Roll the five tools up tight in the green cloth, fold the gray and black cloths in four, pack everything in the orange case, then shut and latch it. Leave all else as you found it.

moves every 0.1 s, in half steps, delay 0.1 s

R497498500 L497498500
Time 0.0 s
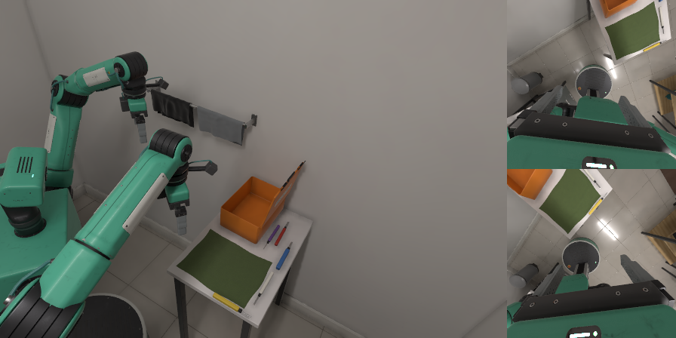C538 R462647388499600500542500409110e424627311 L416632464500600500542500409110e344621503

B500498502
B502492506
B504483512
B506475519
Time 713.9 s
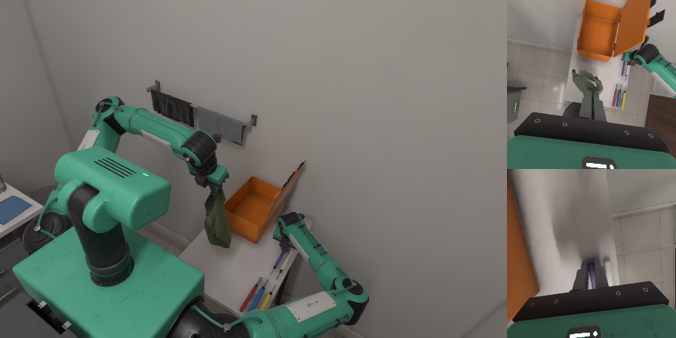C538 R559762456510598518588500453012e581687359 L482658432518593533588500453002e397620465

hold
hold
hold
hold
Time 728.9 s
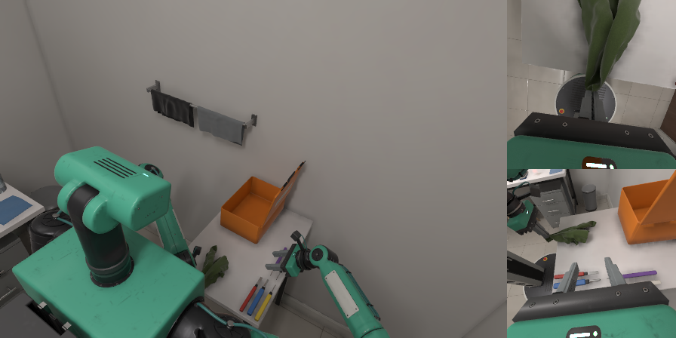C538 R536726415432564536546499589051e595681305 L467756398508599515588500453002e414685466

hold
hold
hold
L499500499
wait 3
R487500510491510497500
R476504522480518495497
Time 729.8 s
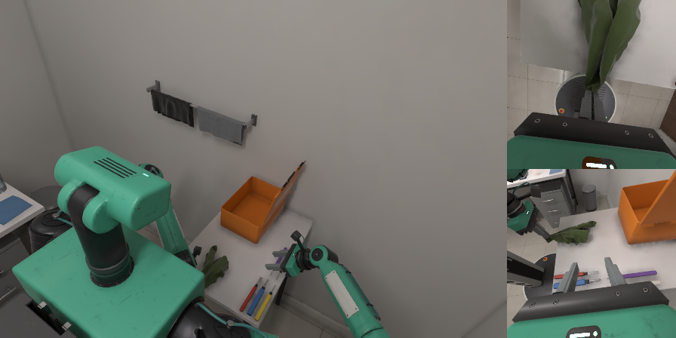C538 R536727415432564536546499589051e595681305 L467756398508599515588500453002e414686466

R472504526476520493500
R472504526477522492500
R472506526477522492500
R474504525479522493500
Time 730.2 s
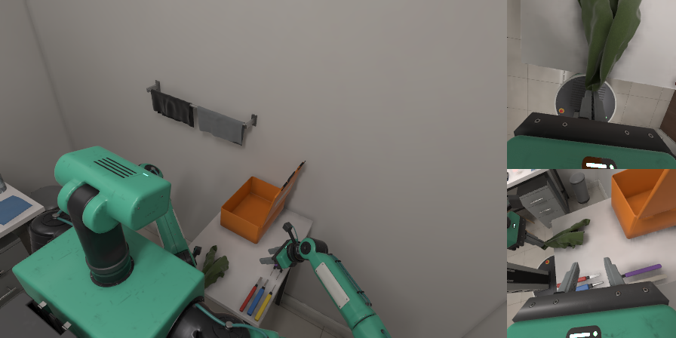C538 R531728420441573534559511580048e595680314 L467756398508599515588500453002e414686466

R474504525479522493500
R471504525479520493500
R472506526477520495500
R472504526476522493497
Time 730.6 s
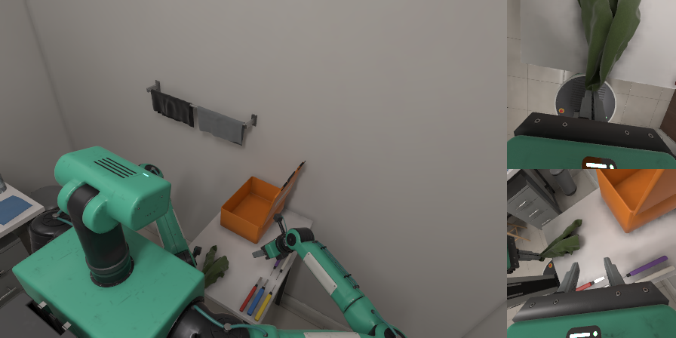C538 R526729426450581530572520567048e594680327 L467756398508599515588500453002e414686466

R472504526477522492500e487486568
R471504525479520493500
R468506522481522493500
R465508519484524490500
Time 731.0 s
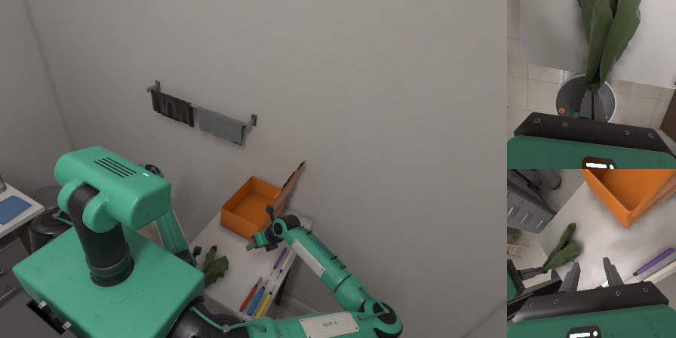C538 R520731432458588523582527550045e591677341 L467756398508599515588500453002e414686466

R462510519487524490500
R461510521487524490500
R462510519487524490500
R464508521487522490500
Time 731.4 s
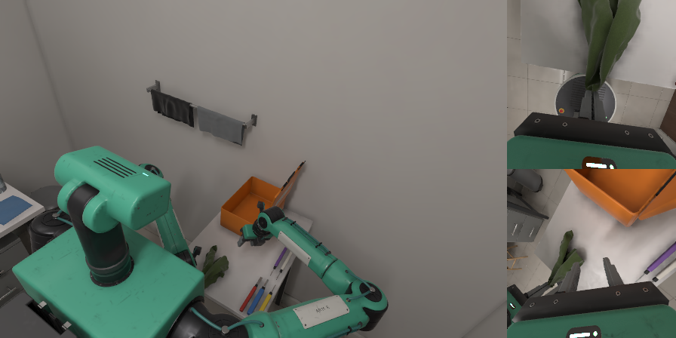C538 R512733437468593519592525531045e587677354 L467756398508599515588500453002e414686466

R462510519487522490500
R462510519487524490500e466494559
R464508521487524490500e462492560
R464508521487524490500e457496559
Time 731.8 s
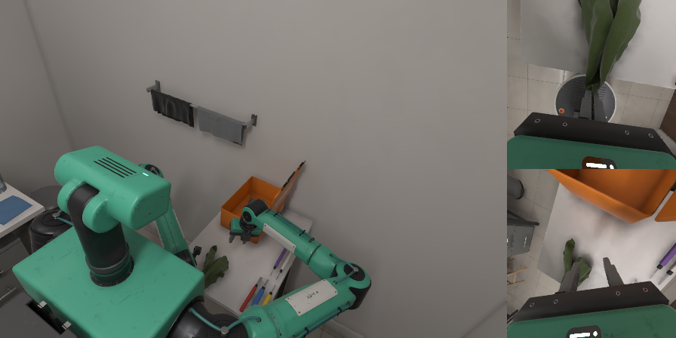C538 R504736442478596514597521511045e580676366 L467756398508599515588500453002e414686466

R462510519487524490500e456496558
R462510519487522490500
R462516516490520490500
R462524514493520490500
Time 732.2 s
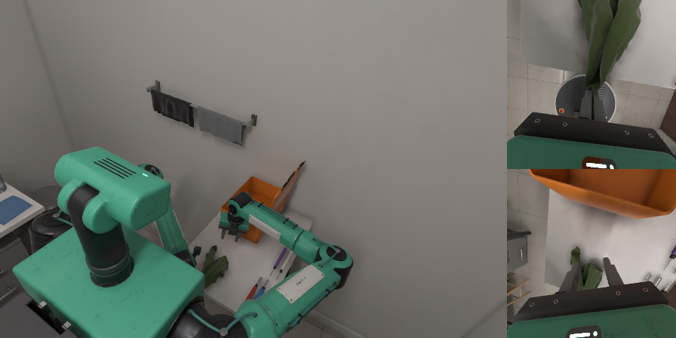C538 R496739446487599507599513492045e570675379 L467756398508599515588500453002e414686466

R462528514493518490500
R462528514493518490500
R462528514496518490500
R465526511496516490500
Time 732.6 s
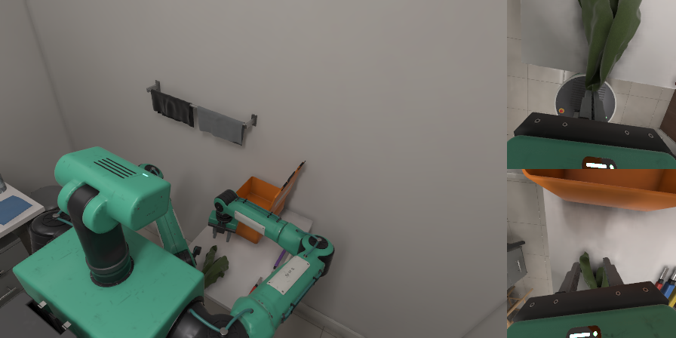C538 R488745450495600502597505477045e560677388 L467756398508599515588500453002e414686466

R478516506497510494500
hold
L500498497
hold
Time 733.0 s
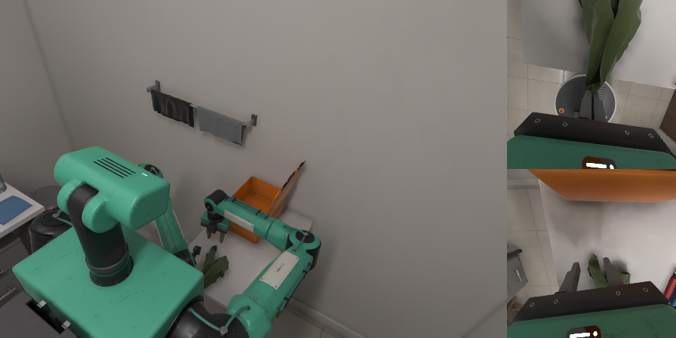C538 R483749452500600500595500469045e553679393 L467756398508599515588500453002e414686466

hold
hold
R498514496
R498530490
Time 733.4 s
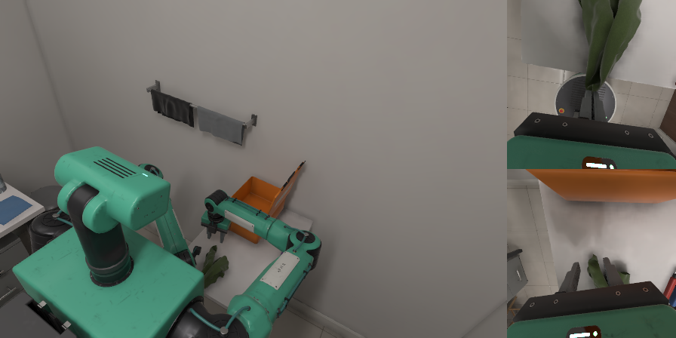C538 R483749452500600500595500469045e553679393 L467756398508599515588500453002e414686466

R497538489
R497536492500500500497
R498532493e496512499
R498526496
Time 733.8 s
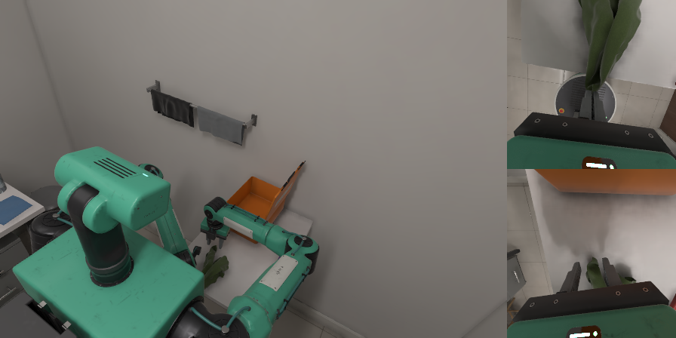C538 R483757450500600500595500469042e553684392 L467756398508599515588500453002e414686466

R497522497
R498522496
R500514497
hold
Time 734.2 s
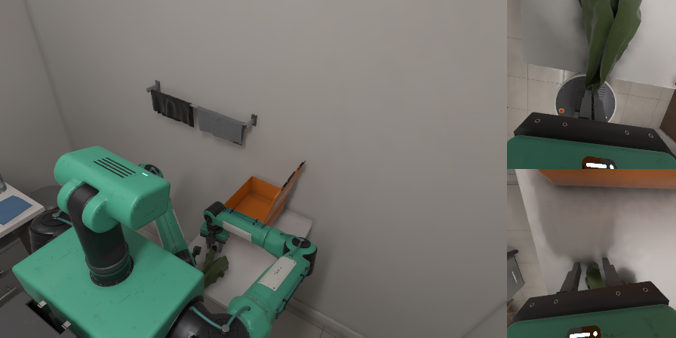C538 R483763450500600500595500469042e552686392 L467756398508599515588500453002e414686466

hold
R500498497500500500494
hold
hold
hold
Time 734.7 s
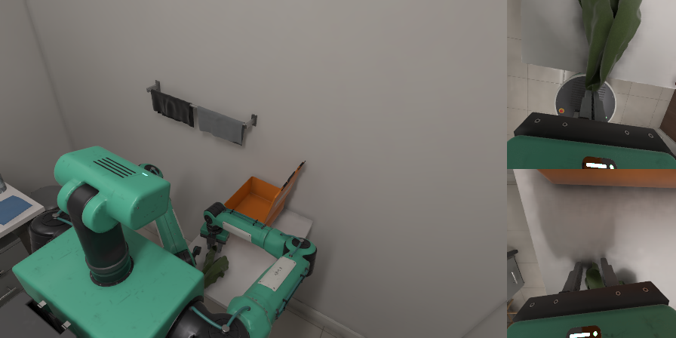C538 R483763450500600500595500469036e552686392 L467756398508599515588500453002e414686466

R500498500503500500494
hold
R500498497500500500500
R500498497500500500494
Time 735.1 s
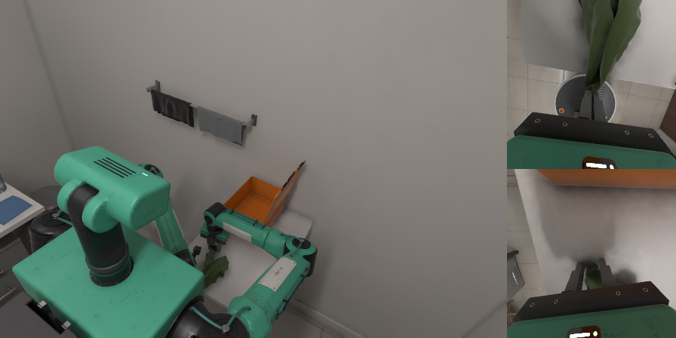C538 R483763450500600501595500469030e552686392 L467756398508599515588500453002e414686466

R499498499500500500500
R499498499500500500496
hold
R500498497500500500494
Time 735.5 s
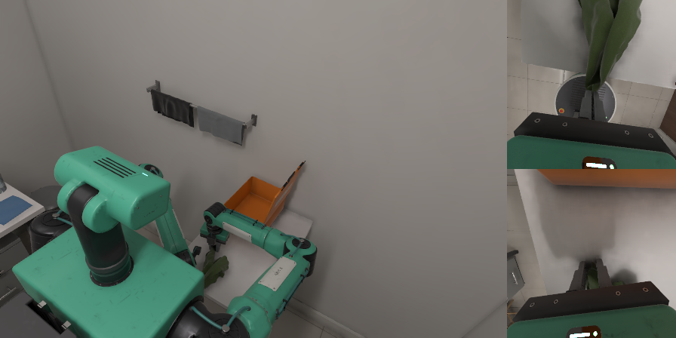C538 R483763450500600500595500469020e552686392 L467756398508599515588500453002e414686466

hold
hold
hold
R500498500500500500495
hold
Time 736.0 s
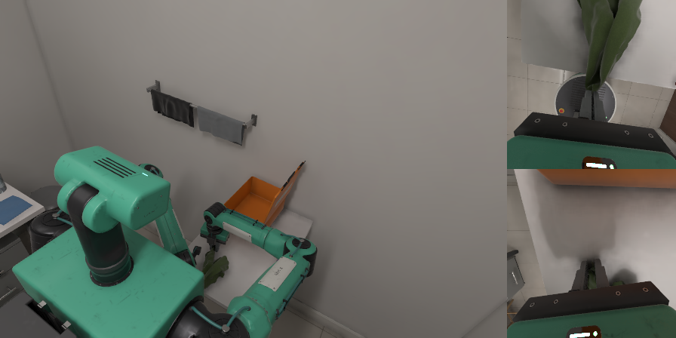C538 R483763450500600500595500469008e552686392 L467756398508599515588500453002e414686466

R500498497500500500497
hold
R500498497500500500506
hold
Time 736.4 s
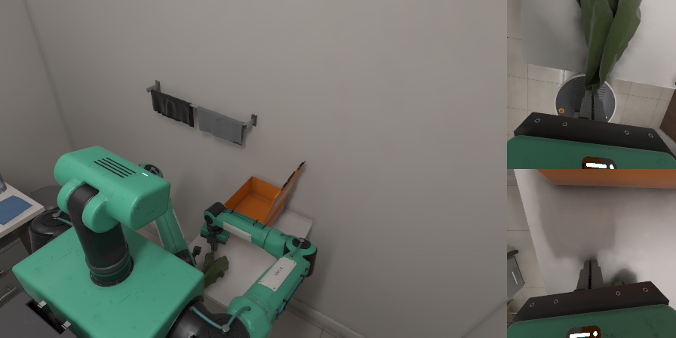C538 R483763450500600500595500469002e552686392 L467756398508599515588500453002e414686466

hold
hold
R499498499500500500497
hold
hold
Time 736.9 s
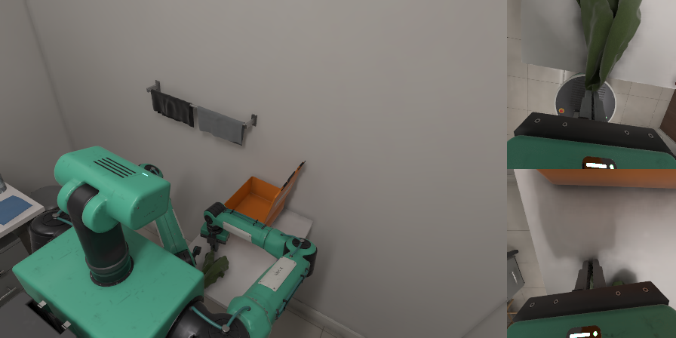C538 R483763450500600500595500469002e552686392 L467756398508599515588500453002e414686466

hold
R501498499500500500497
hold
hold
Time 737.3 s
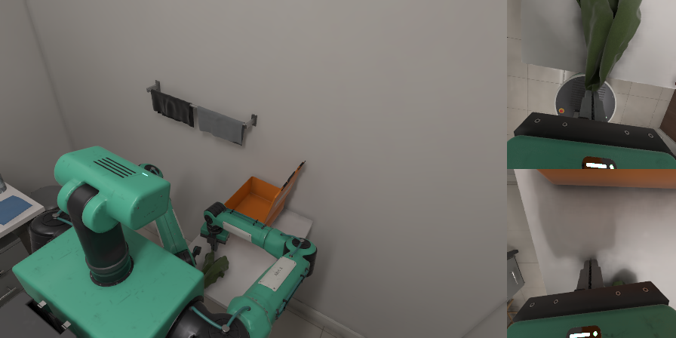C538 R483763450500600500595500469002e552686392 L467756398508599515588500453002e414686466

R499498499501500499504
hold
hold
hold
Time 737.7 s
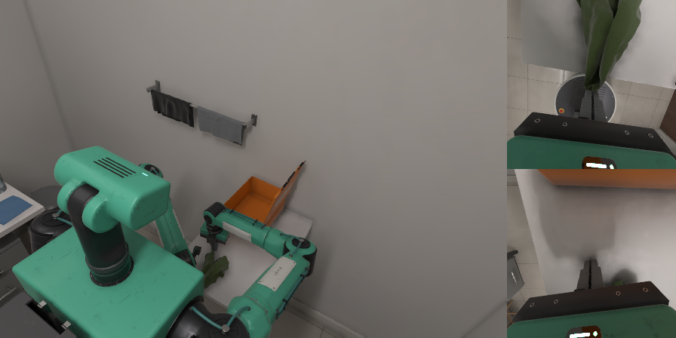C538 R483763450501600500595500469002e552686392 L467756398508599515588500453002e414686466

hold
hold
R501498499
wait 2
R500500497
hold
R499496499 L500498497
R496486504500496500500 L508494494501496499500
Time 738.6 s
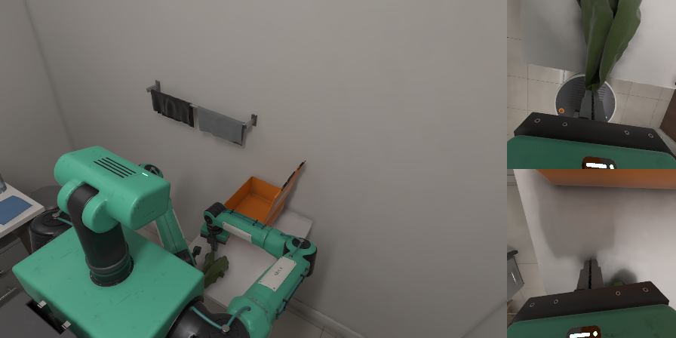C538 R483763450501600500595500469002e552686392 L467756398508599515588500453002e414686466

R492476509500490500500 L517490488501490499500
R489472512500488500500 L519488485500488500500
R489472512500490500500 L521486487499490499500
R489472512501490501500 L520488488500490497500
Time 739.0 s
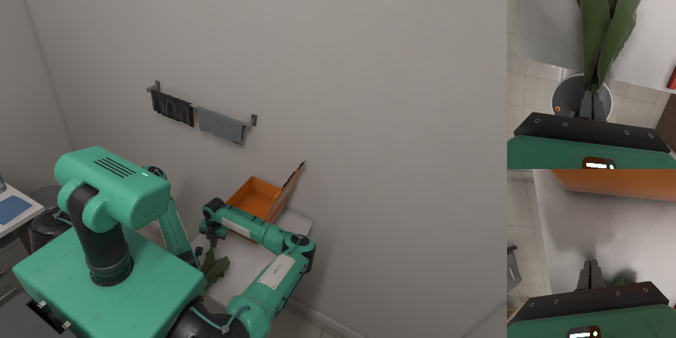C538 R481758452500600500597500476002e550684393 L471754396508598516591499459002e418687465

R489470512501488501500 L518488487500488497500
R489470512500488500500 L519488485499488499500
R490474513500490500500 L518488484499490499500
R493482510500494500500 L511492488
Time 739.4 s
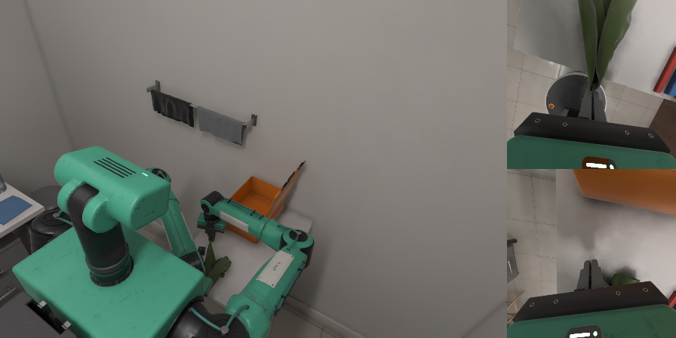C538 R479752455500600500599500484002e549681395 L475751394508598517595498467002e422687463

hold
hold
L498500493
hold
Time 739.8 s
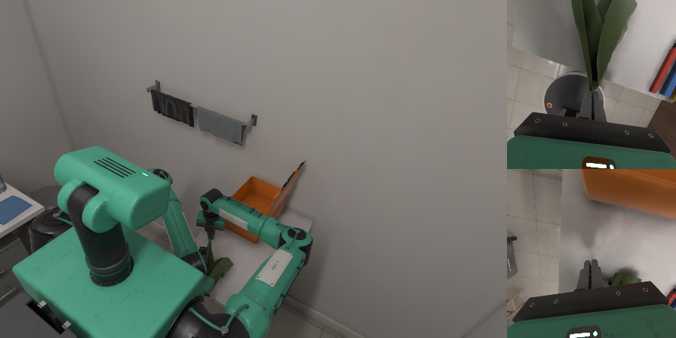C538 R478751455500600499599500486002e547680396 L476751394508598517595498469002e424687462

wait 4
R499498504 L503500491497498500500
R497498509503498500500 L505500489
R496496510503496500500 L507500487497498500500
R495496511e490494507 L508500486
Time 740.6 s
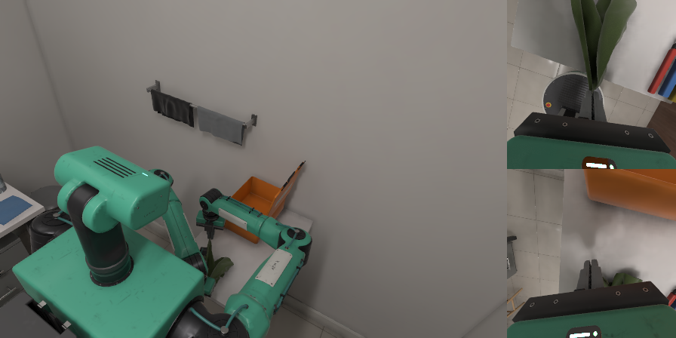C538 R478751456500600499599500487002e547680396 L477751394508598517595498470002e425688462

R496496513503498500500 L510500484496498499500
R503496497500500500500 L496498499500500500500
hold
R501498501503500500500
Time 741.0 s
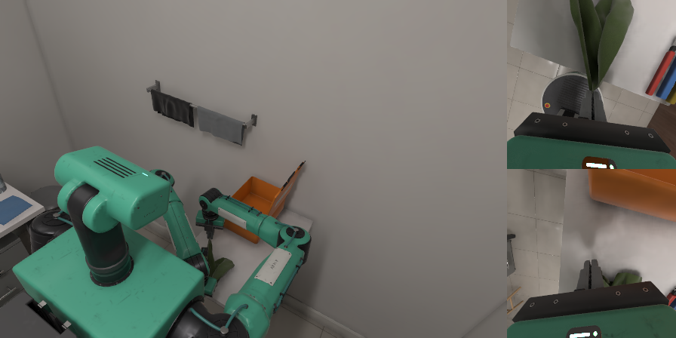C538 R478751456500600499599500488002e546680397 L478751394508598518596498471002e426688461

hold
hold
hold
R520476502503506500500 L501478499497504500500
R537454502506510500500 L506456503497508500500
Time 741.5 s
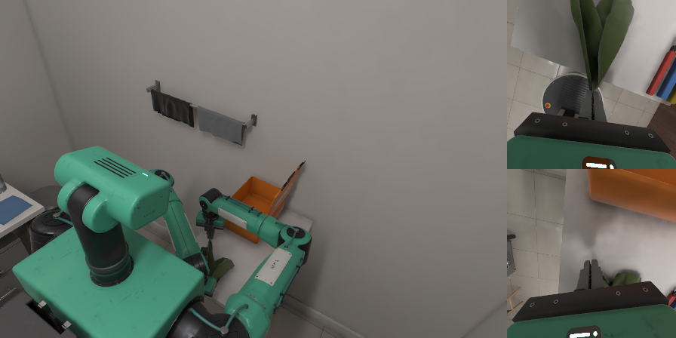C538 R478751456500600499599500489002e547680397 L478751394508598518596498471002e426687462

R542446502507512498500 L509448505497508500500
R541448501507514498500 L509450505497506503500
R542448502504514498500 L509450508499508501500
R541450501504514498500 L509448508497508500500
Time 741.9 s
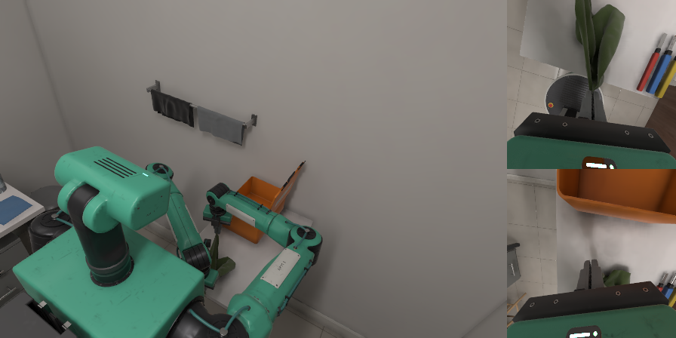C538 R486741457501600504598500480002e554674393 L480741396508598516594498466002e425680464

R541450501506514497500 L507448510497506500500
R541450498506514497500 L509448508499506501500
R544444495504512498500 L516446504501506501500
R545442488503508500500 L523442500503504500500
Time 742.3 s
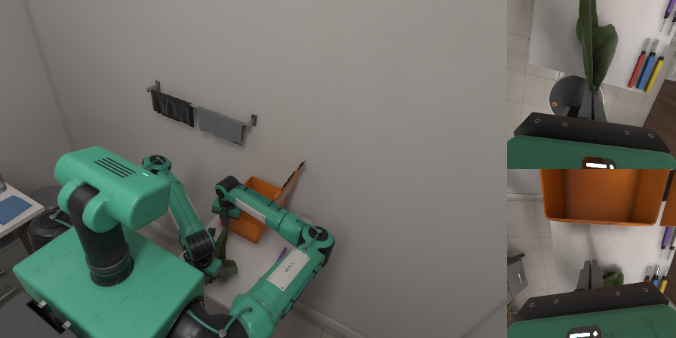C538 R495730457503600507595499470002e560669389 L482729398508599514592498461002e424673465

R546440486500508500500 L524440498503504500500
R544440486500508500500e528464477 L524438498
R545440488501506499500 L525438499501504499500
R545440488501506499500 L525440499501504499500
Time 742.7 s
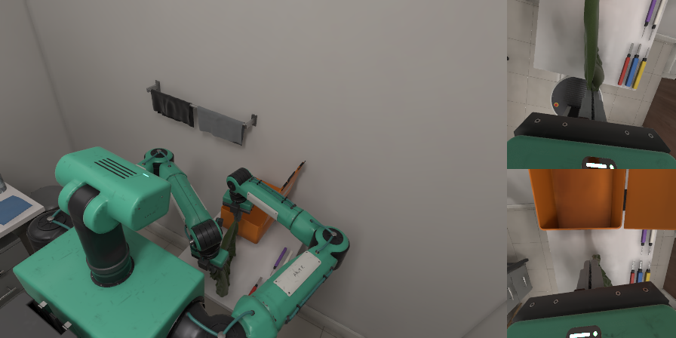C538 R505718455503600508593500464002e568662383 L487716398509598515591499458002e429664464

R544438486500508500500 L524440498501504501500
R544440486501508501500 L524440498501504501500e513442493
R542440488503508500500 L523440500503504500500e508424491
R544440486501508499500 L524440498e507434490
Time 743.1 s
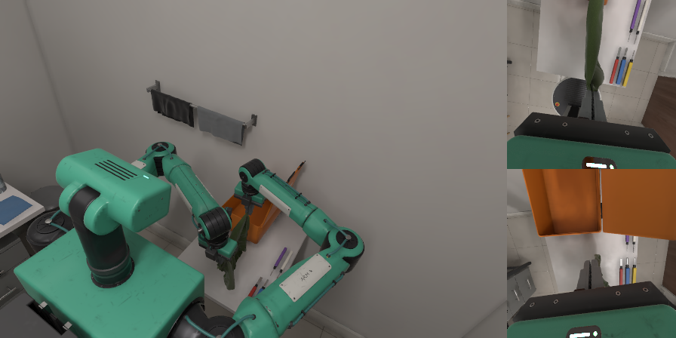C538 R516704452503600509591501459002e574655377 L493703398509598516590499455002e432654463

R544442486500508500500 L524440498501504499500e508456489
R541444489500508500500 L521442501501504499500e508472491
R522466494 L511464500e506484494
R506488497
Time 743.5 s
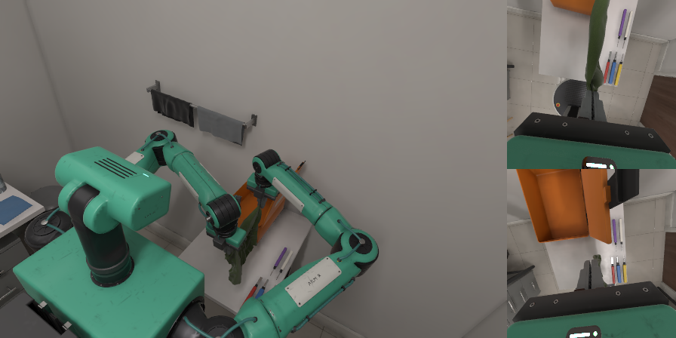C538 R526692450504599510589501454002e578649370 L498690398510598517588499453002e435643460

R497498500501500499500
hold
hold
hold
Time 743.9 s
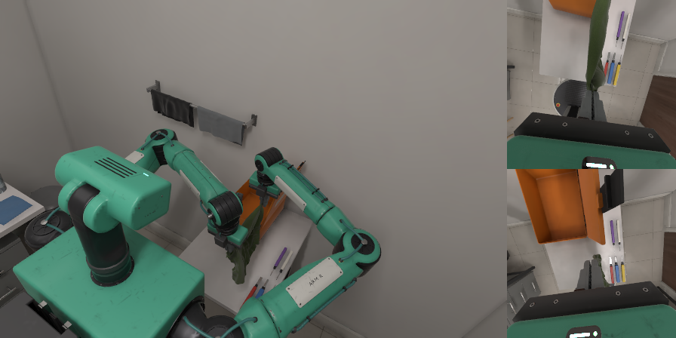C538 R526690450504599510588501453002e578648370 L499689398510598517588499453002e435642460

hold
hold
hold
R496498499
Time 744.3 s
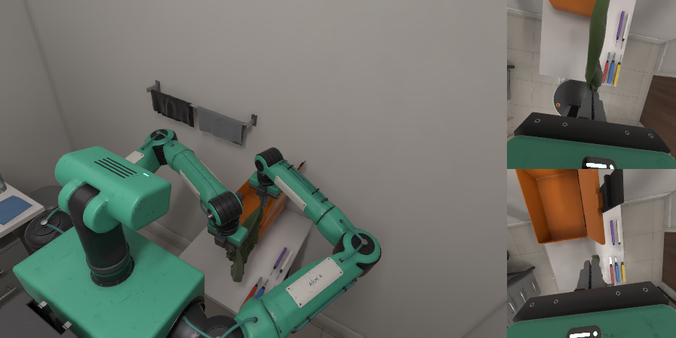C538 R526690450504599510588501453002e578648370 L499689398510598517588499453002e435642460

hold
hold
hold
hold
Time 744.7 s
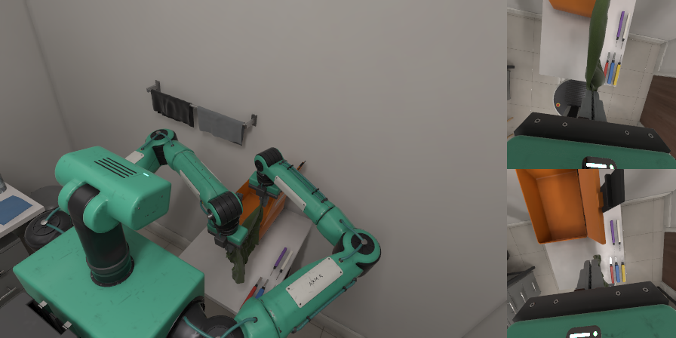C538 R526690450504599510588501453002e578648370 L499689398510598517588499453002e435642460

hold
hold
hold
hold
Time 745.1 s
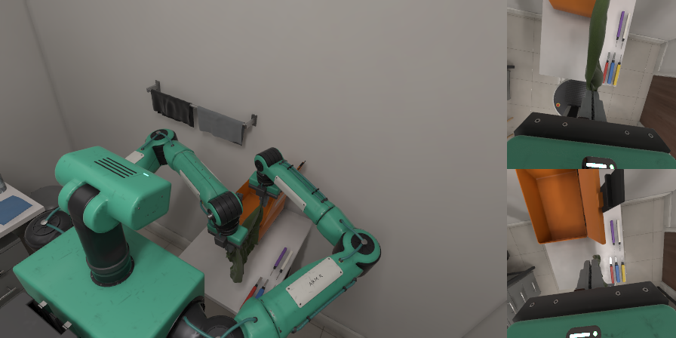C538 R526690450504599510588501453002e578648370 L499689398510598517588499453002e435642460

hold
hold
hold
hold
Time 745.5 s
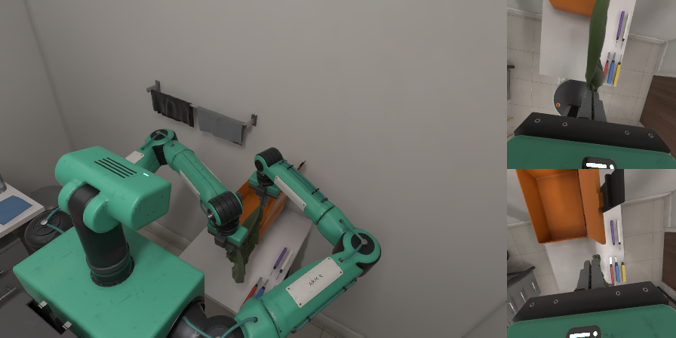C538 R526690450504599510588501453002e578648370 L499689398510598517588499453002e435642460

hold
hold
hold
hold
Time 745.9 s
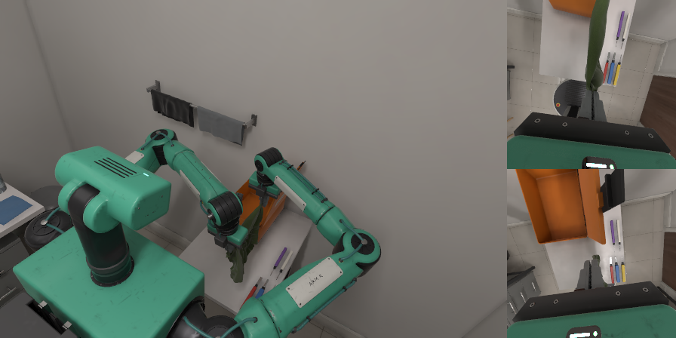C538 R526690450504599510588501453002e578648370 L499689398510598517588499453002e435642460

hold
hold
hold
hold
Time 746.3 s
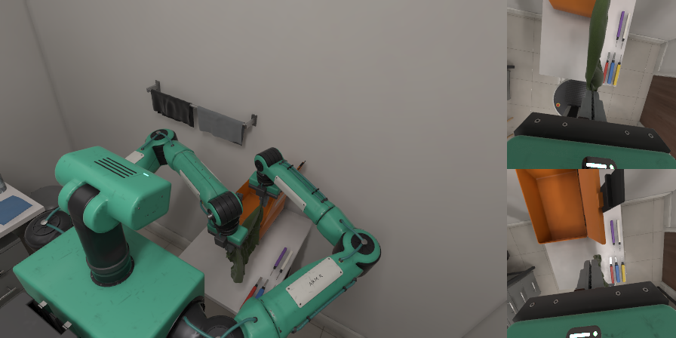C538 R526690450504599510588501453002e578648370 L499689398510598517588499453002e435642460

hold
hold
hold
hold
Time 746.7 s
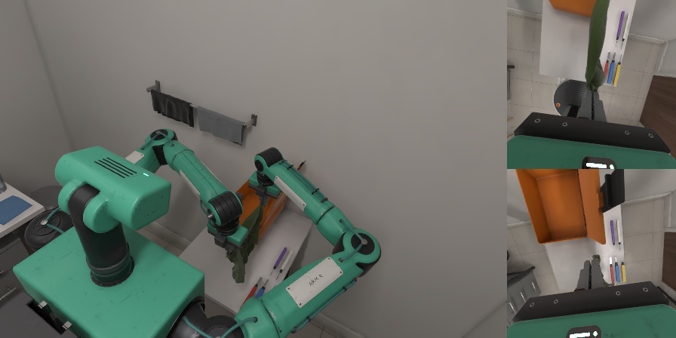C538 R526690450504599510588501453002e578648370 L499689398510598517588499453002e435642460

hold
hold
hold
hold
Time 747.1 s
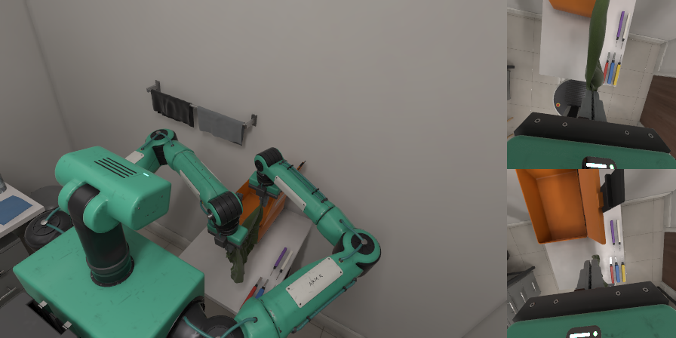C538 R526690450504599510588501453002e578648370 L499689398510598517588499453002e435642460

hold
hold
hold
hold
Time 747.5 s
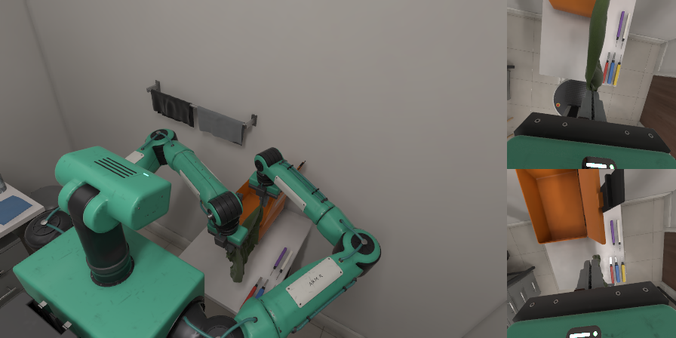C538 R526690450504599510588501453002e578648370 L499689398510598517588499453002e435642460

hold
hold
hold
hold
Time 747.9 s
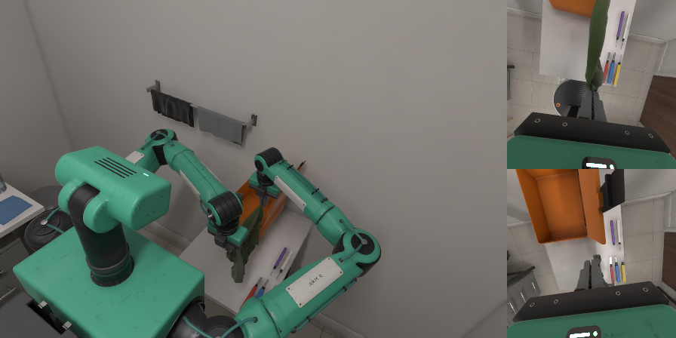C538 R526690450504599510588501453002e578648370 L499689398510598517588499453002e435642460

hold
hold
hold
hold
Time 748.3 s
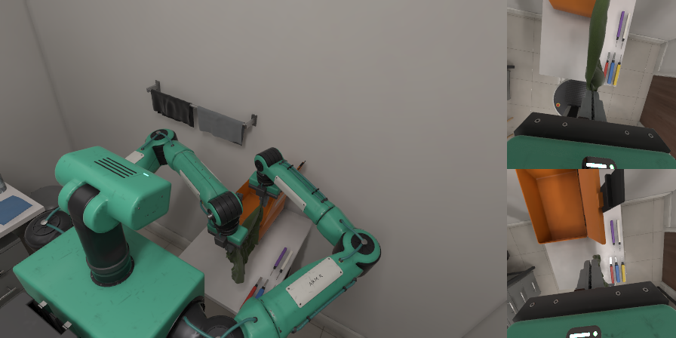C538 R526690450504599510588501453002e578648370 L499689398510598517588499453002e435642460

hold
hold
hold
hold
hold
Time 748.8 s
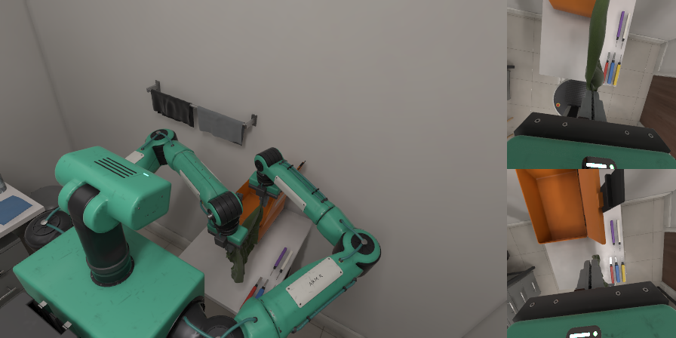C538 R526690450504599510588501453002e578648370 L499689398510598517588499453002e435642460

hold
hold
hold
R494520500 L494520500
R493542502 L493542502
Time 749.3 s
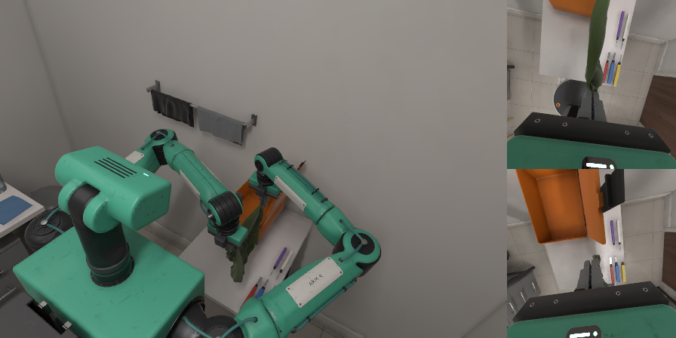C538 R526691450504599511588501453002e578648370 L499689398510598517588499453002e435642460

R492550503 L493550502
R492548503 L492548503503500500500
R492548500499500499500 L492548503
R492548500 L493548502
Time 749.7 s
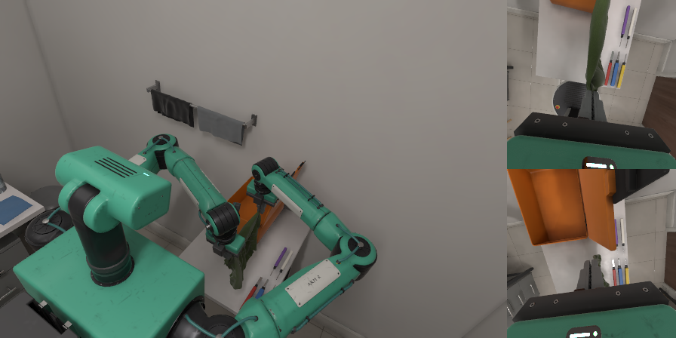C538 R525702450505599510588501453002e578653371 L497700399510598518588500453002e435647461

R490548502 L492548500
R489550503 L489546503
R478546509 L480544509
R466542515503500500500 L468544516
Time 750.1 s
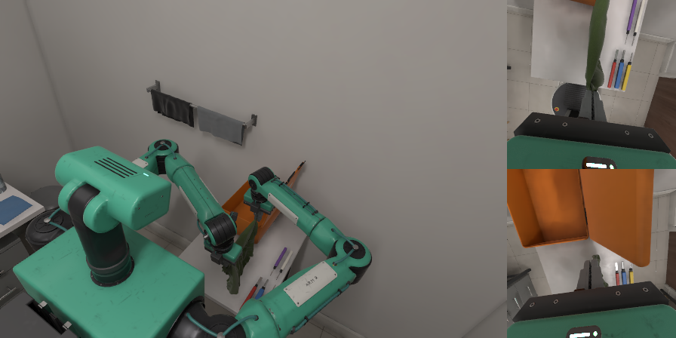C538 R523714451505599509588500453002e577659372 L496711400510598518588500453002e434654462

R462542519504500498500e478520526 L461544518
R461544518503500497500e474516530 L459542516
R462542516503502497500 L461542518
R464542518504500498500 L464544518
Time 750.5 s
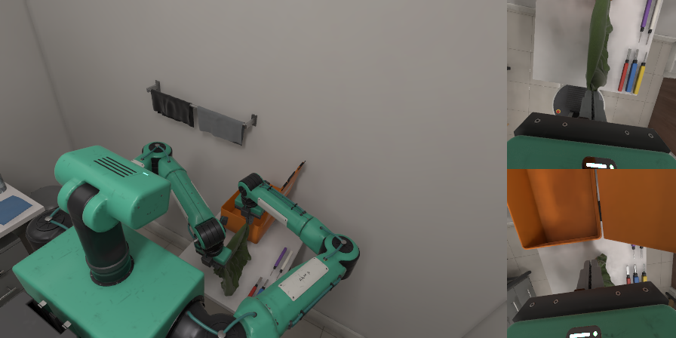C538 R515724455506599511588500453002e572664378 L488722404510598518588500453002e427659465

R462542519504500498500 L464542518
R464542518504500498500 L462542516
R462542516504500498500 L462542516
R462542516504500498500 L464542518
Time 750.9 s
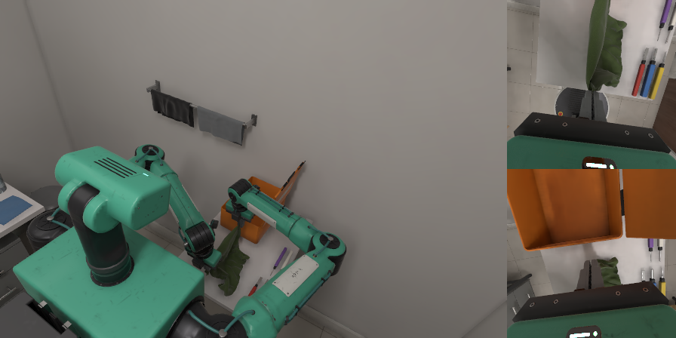C538 R507733460508599514588500453002e567669384 L480731408510598519588500453002e418665468

R459532519 L459534519
R458524521503500500500 L458524521
R455520521e461510529 L455520521
R455520521501500499500 L455520521
